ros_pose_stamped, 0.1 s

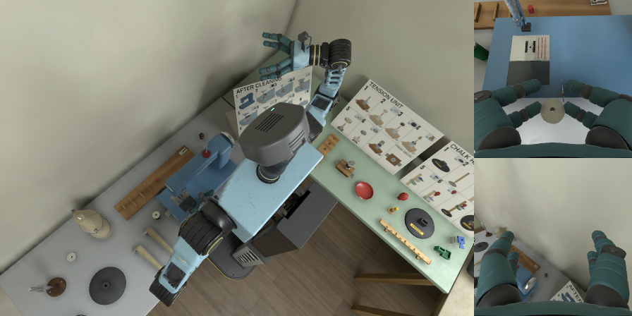R 303 -266 619, 78 56 -28, 61 -79 10, 112, tips 19 -66 131, 19 66 131, -19 66 131, -19 -66 131. L 219 108 56, 63 0 -78, -2 -100 -2, 29, tips 19 23 109, 19 -22 109, -19 -23 109, -19 22 109. Base. Camera -2 308 1290, 18 -35 -92, -73 -68 12
right_pose: {position: {x: 0.3033, y: -0.2660, z: 0.6190}, orientation: {x: -0.748, y: -0.284, z: -0.579, w: 0.156}}
right_gripper: {position: 0.1117}
right_thumb: {thumb_x: 0.0186, thumb_y: -0.0659, thumb_z: 0.1312}
right_index: {index_x: 0.0186, index_y: 0.0657, index_z: 0.1312}
right_middle: {middle_x: -0.0186, middle_y: 0.0657, middle_z: 0.1312}
right_ring: {ring_x: -0.0186, ring_y: -0.0657, ring_z: 0.1312}
left_pose: {position: {x: 0.2191, y: 0.1085, z: 0.0562}, orientation: {x: -0.942, y: 0.013, z: -0.334, w: 0.007}}
left_gripper: {position: 0.0287}
left_thumb: {thumb_x: 0.0186, thumb_y: 0.0226, thumb_z: 0.1090}
left_index: {index_x: 0.0186, index_y: -0.0224, index_z: 0.1090}
left_middle: {middle_x: -0.0186, middle_y: -0.0229, middle_z: 0.1092}
left_ring: {ring_x: -0.0186, ring_y: 0.0223, ring_z: 0.1091}
base: {forward: 0.0000, left: 0.0000, turn_left: 0.000}

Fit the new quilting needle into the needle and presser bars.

right_pose: {position: {x: 0.3032, y: -0.2661, z: 0.6190}, orientation: {x: -0.748, y: -0.285, z: -0.579, w: 0.156}}
left_pose: {position: {x: 0.2184, y: 0.1084, z: 0.0602}, orientation: {x: -0.939, y: 0.012, z: -0.343, w: 0.006}}
left_gripper: {position: 0.0292}
left_thumb: {thumb_x: 0.0186, thumb_y: 0.0229, thumb_z: 0.1088}
left_index: {index_x: 0.0186, index_y: -0.0219, index_z: 0.1090}
left_middle: {middle_x: -0.0186, middle_y: -0.0197, middle_z: 0.1073}
left_ring: {ring_x: -0.0186, ring_y: 0.0186, ring_z: 0.1073}
